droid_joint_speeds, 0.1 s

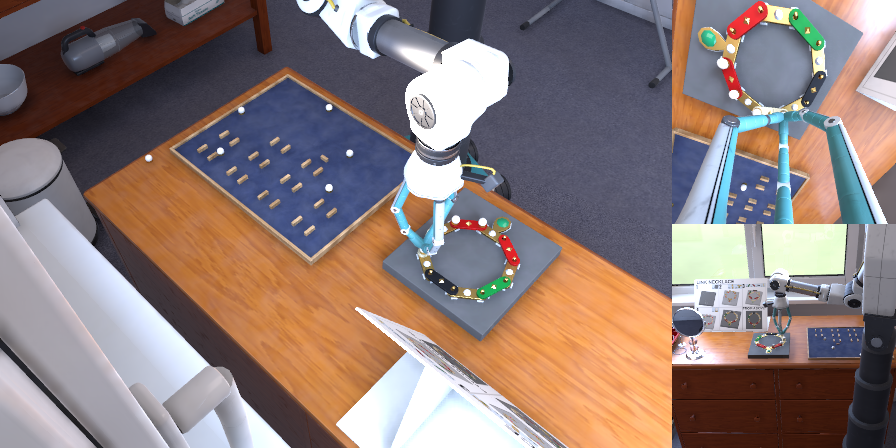R joints 16 26 -12 90 28 -100 85, 511 -379 55, 1 0 -100, 27 -96 1, 0, tips 0 -6 199, 5 2 199, -5 2 199. Torso joints 547. Base. Camera 998 -736 837, -58 24 -78, 42 91 -3

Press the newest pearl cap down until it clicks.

[0.00, 0.00, 0.00, 0.00, 0.00, 0.00, 0.00, 1.00, 0.000, 0.000, 0.000, 0.000, 0.000, 0.000, 0.000, 0.000, 0.000, 0.000, 0.000, 0.000, 0.00]
